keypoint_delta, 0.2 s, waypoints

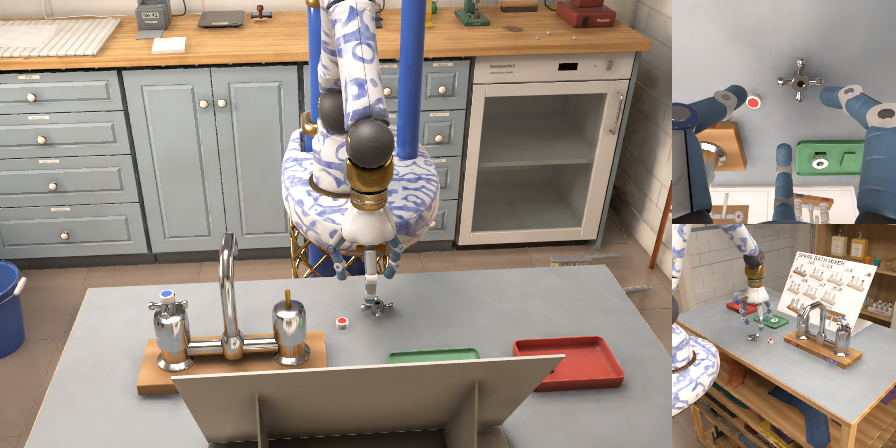R 47 695 989, 0 100 -1, 89 0 -45, 75, tips 0 -46 147, 39 23 146, -39 23 146. Base. Camera 1616, 0 51 86, 100 1 0

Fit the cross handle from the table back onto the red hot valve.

R516527516498501504505500498i500500500m500500500 B500500500
